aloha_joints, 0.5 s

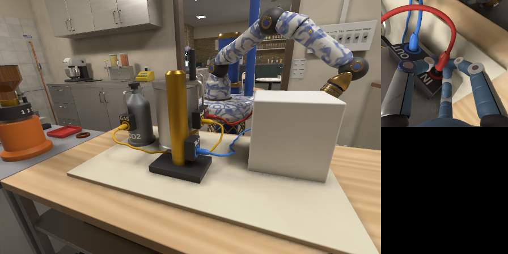R joints -59 54 12 77 -32 82 -8, 327 380 868, 19 -55 -81, 4 83 -55, 9, tips 0 -19 147, 8 7 144, -2 8 143. Torso joints 519. Base. Camera 1049 305 1114, -84 -42 -34, -43 90 -4
[-1.038, 0.939, 0.217, 1.341, -0.562, 1.427, -0.132, 0.06, 0.000, -0.019, 0.147, 0.008, 0.007, 0.144, -0.002, 0.008, 0.143, 0.519, 0.000, 0.000, 0.000]

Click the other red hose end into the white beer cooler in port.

[-1.041, 0.937, 0.217, 1.346, -0.564, 1.424, -0.127, 0.09, 0.000, 0.008, 0.132, -0.015, -0.008, 0.127, 0.015, -0.009, 0.126, 0.519, 0.000, 0.000, -0.001]
